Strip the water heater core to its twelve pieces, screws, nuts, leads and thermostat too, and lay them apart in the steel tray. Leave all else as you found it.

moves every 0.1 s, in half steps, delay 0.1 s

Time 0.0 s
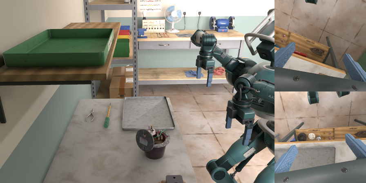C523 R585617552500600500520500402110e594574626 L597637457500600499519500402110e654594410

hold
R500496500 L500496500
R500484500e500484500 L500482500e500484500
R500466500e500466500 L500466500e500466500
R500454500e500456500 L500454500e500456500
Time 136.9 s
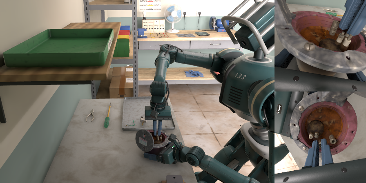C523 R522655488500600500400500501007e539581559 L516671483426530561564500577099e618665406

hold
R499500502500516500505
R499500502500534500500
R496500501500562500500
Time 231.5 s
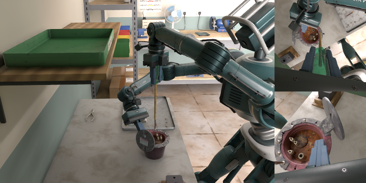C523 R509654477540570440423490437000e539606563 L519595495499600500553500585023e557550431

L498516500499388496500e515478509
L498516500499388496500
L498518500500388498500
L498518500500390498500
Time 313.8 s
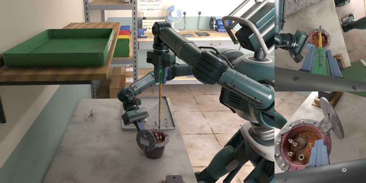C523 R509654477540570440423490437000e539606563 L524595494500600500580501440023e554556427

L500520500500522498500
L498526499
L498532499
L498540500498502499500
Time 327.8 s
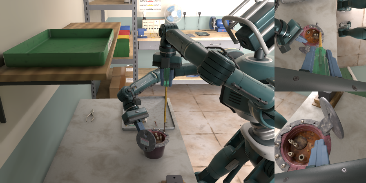C523 R509654477540570440423490437000e539605563 L530596489499600500597501478023e557554420

L498516500500388498500e515478502
L498516500500388498500e516478504
L499516502500388498500e516478506
L499516502500388498500e516476506
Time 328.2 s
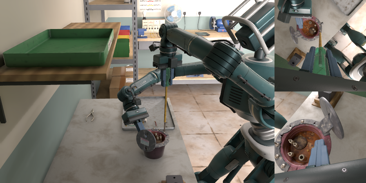C523 R509654477540570440423490437000e539606563 L530596489499600501582501557023e560548420

L499516502500388498500e518474508
L498516500500390498500e519474510
L498516500500388498500e519476512
L496516501500388498500e520476516
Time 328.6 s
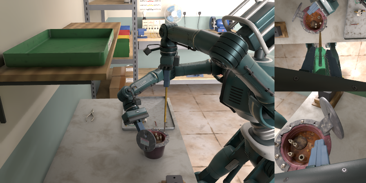C523 R509654477540570440423490437000e539605563 L530595489499600500503500600023e566541423

L496516501499388496500e523474519
L496516501500388498500
L499518502500396498500
L498518500500434498500
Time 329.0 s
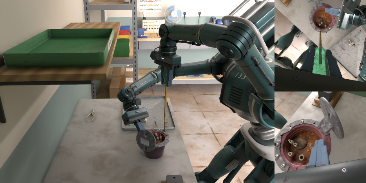C523 R509654477540570440423490437000e539605563 L530595490499600500436499577023e570536426

hold
hold
hold
L498508500500542498500
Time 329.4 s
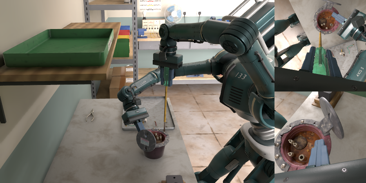C523 R509654477540570440423490437000e539605563 L530595490499600500417499556023e572534428

L498498500500586498500
L498496499502602500500
L500496498502604500500e479524483
L500498498500604500500
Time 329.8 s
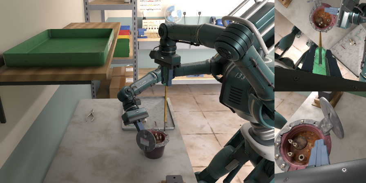C523 R509654477540569440423490437000e539606563 L530595490500600500456499590023e568538425

L500500500500604502500
L498500499502602501500
L498500499500602500500e481524490
L498502499500602500500
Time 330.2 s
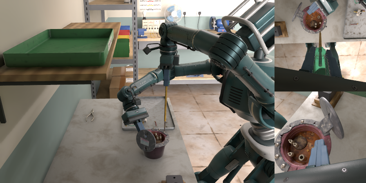C523 R509654477540570440423490437000e539606563 L530595489499600501533500595023e563544422

L500502498500602500500
L500500498500602500500
L498500499500602500500e486522495
L496500499502602500500
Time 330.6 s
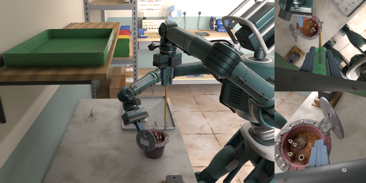C523 R509654477540570440423490437000e539605563 L530595489500600500594500535023e558551420

L496500499502604501500
L498502500500604502500
L498502500500602500500e488518503
L498502500500602500500
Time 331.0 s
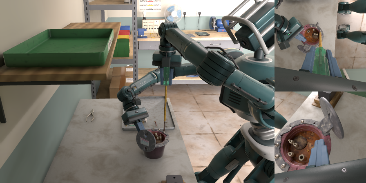C523 R509654477540570440423490437000e539605563 L530595489499600501591501458023e555556420

L498502500500596500500
L498502500500560500500
L498502500500520500500
hold
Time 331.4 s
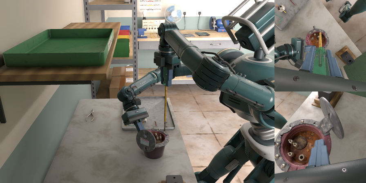C523 R509654477540570440423490437000e539605563 L530595489500600500556500417023e554560420

hold
L498500500500500500500
L496502501
L496504501
L498506500
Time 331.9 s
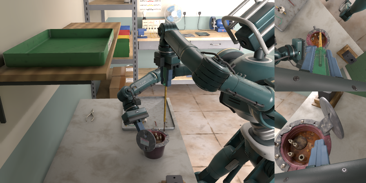C523 R509654477540570440423490437000e539605563 L529595489500600500555501416023e553560420

L500508500
L500512500500498500500
L498512499500488500500
L498512499500476498500
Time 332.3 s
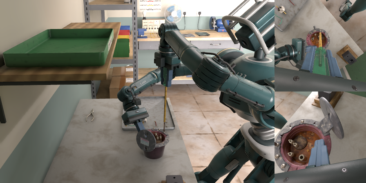C523 R509654477540570440423490437000e539605563 L529596489499600500556501417023e553560420

L498512499500470498500
L498512500500472498500
L498512500500482498500
hold
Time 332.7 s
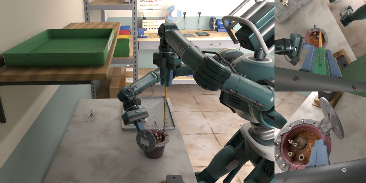C523 R509654477540570440423490437000e539605563 L529596489499600500572501430023e554559420

hold
L500514500500452498500
L500514500500406498500e512480497
L500516500500392498500e516476496
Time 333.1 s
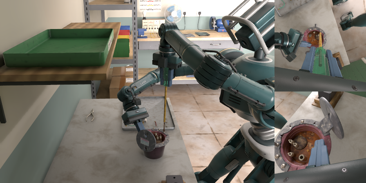C523 R509654477540570440423490437000e539605563 L530596489499600500586501450023e554558420

L500516500500390498500e514480497
L500516500501390498500e512480499
L500516500501390496500e513480501
L499516502501390496500e513480503
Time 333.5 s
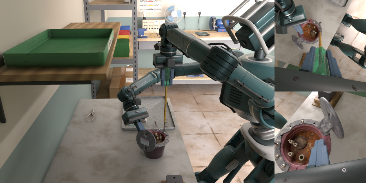C523 R509654477540570440423490437000e539605563 L530595489499600500592501539023e559550420

L499516502500390498500e514478507
L499516502500390498500e516478506
L499516502500390498500e516476508
L499516502499390496500e517476510
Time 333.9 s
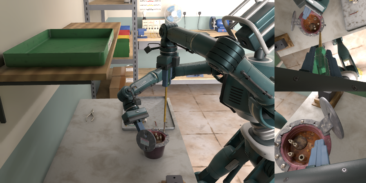C523 R509654477540570440423490437000e539605563 L530595489498600500543500590023e562546421

L498516500499390496500e519476512
L498516500501390496500e520476514
L498516500501390496500
L499516502499390496500
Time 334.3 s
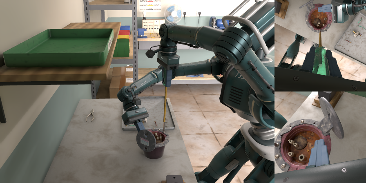C523 R509654477540570440423490437000e539605563 L530595489498600501462499593023e567540424

L499516502499398496500
L498516500501436496500
L498516500501476498500
hold
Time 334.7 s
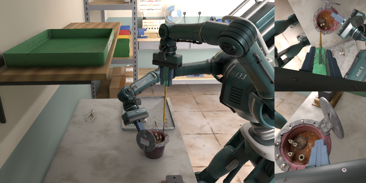C523 R509654477540570440423490437000e539605563 L529595490498600500417498556023e571535427

hold
L500508500
L500502500
L500494500
L500486500
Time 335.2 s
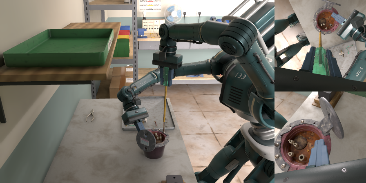C523 R509654477540570440423490437000e539605563 L530595490499600500416499555023e572535427

L498484500500500498500
L498486500
hold
L500498500
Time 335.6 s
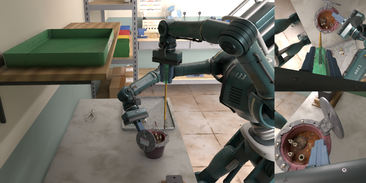C523 R509654477540570440423490437000e539605563 L530592490500600500416500555023e572535427

hold
L498500500
L498502500500508500500
L498510500500546500500
L498516499500586500500
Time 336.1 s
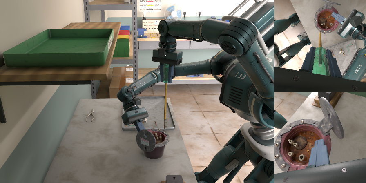C523 R509654477540570440423490437000e539605563 L530592490500600500418500557023e572535427

L498512499500604502500e475526484
L500504498502608501500e480524484
L500500500502608500500
L500500498500608500500
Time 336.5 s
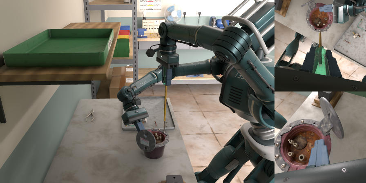C523 R509654477540570440423490437000e539605563 L530594490499600501487499599023e565542423

L498500499500608502500
L500500498500608502500
L500502498500608500500e482524494
L498502499500600500500
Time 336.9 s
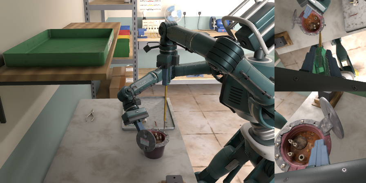C523 R509654477540570440423490437000e539605563 L530594489499600500556500583023e561547421

L498502499500562500500
L498502500500522500500
hold
hold
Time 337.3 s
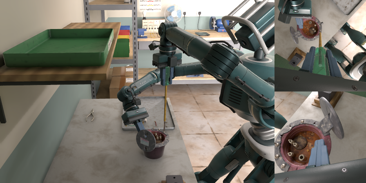C523 R509654477540570440423490437000e539605563 L530594489499600500588500547023e559550421

L498502499
L498506499
hold
L498506500
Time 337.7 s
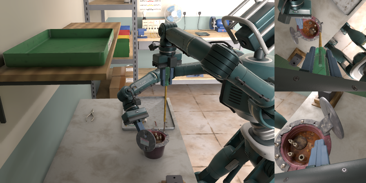C523 R509654477540570440423490437000e539605563 L530595489499600500588500547023e559550421

L500508500
L500512500
L498512500500488498500
L496512501500476498500
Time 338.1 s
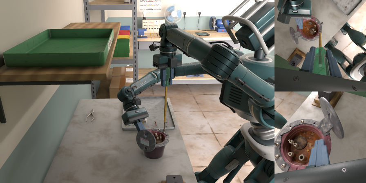C523 R509654477540570440423490437000e539605563 L530595489499600500587501550023e559550420

L498512500500470498500
L498512500500472498500
L498512500500482498500
hold
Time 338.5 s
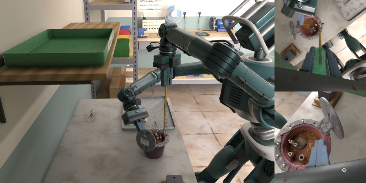C523 R509654477540570440423490437000e539605563 L530595489499600500577500564023e560549421

hold
L500504498500516500500
L500498498500530500500
L498496499500530498500
